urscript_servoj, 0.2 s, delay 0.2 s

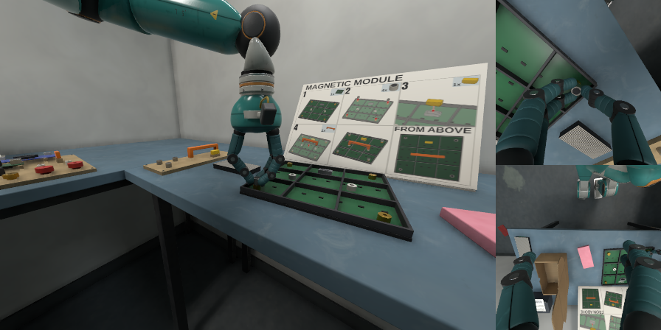R joints 143 77 -62 129 137 -101 3, 290 -150 1085, 0 0 -100, 0 100 0, 126, tips 0 -75 146, 12 74 147, -12 74 147. L joints 122 77 -96 123 -84 73 -161, 438 202 833, 1 0 -100, -64 77 0, 4, tips 0 11 144, 12 -10 146, -12 -9 146. Torso joints 372. Base. Head 33 16. Camera 172 50 942, 81 52 -27, 54 -84 0
servoj([2.5005, 1.3370, -1.0797, 2.2502, 2.3832, -1.7701, 0.0464]) # right
rq_move(0) # right
set_thumb([0.000, -0.075, 0.146]) # right
set_index([0.012, 0.074, 0.147]) # right
set_middle([-0.012, 0.074, 0.147]) # right
servoj([2.1285, 1.3512, -1.6820, 2.1471, -1.4611, 1.2684, -2.8036]) # left
rq_move(247) # left
set_thumb([0.000, 0.011, 0.144]) # left
set_index([0.012, -0.010, 0.146]) # left
set_middle([-0.012, -0.009, 0.146]) # left
set_torso([0.372])
set_base([0.000, 0.000, 0.0000])
set_head([0.5688, 0.2726])

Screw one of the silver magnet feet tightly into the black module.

servoj([2.5018, 1.3373, -1.0790, 2.2498, 2.3843, -1.7709, 0.0466]) # right
servoj([2.1451, 1.3507, -1.6943, 2.1509, -1.4538, 1.2674, -2.5806]) # left
rq_move(231) # left
set_thumb([0.000, 0.016, 0.144]) # left
set_index([0.012, -0.015, 0.146]) # left
set_middle([-0.012, -0.014, 0.146]) # left
set_head([0.5662, 0.2725])
